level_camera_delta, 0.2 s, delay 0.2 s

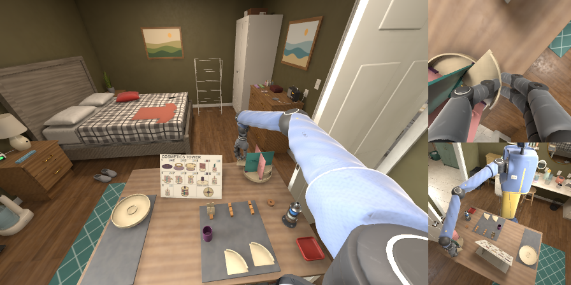R 200 804 946, 1 100 -2, -62 2 79, 0, tips 0 -9 176, 15 10 178, -15 10 177. Head -26 34. Camera 914, -1 57 82, 100 2 0

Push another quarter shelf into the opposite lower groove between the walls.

R511500501500500500500t500518491i500485493m500485493
